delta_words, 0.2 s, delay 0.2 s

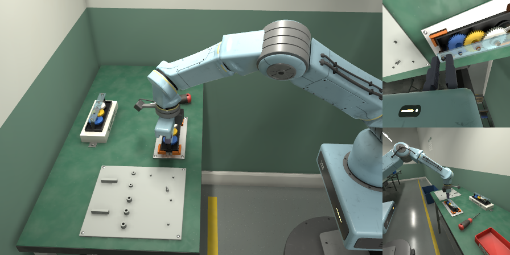R -66 681 768, -1 100 0, 16 0 99, 13. Base. Camera 741, 0 65 76, 100 0 0

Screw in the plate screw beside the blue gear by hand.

R right 1 up 1 ccw 2 B500500500
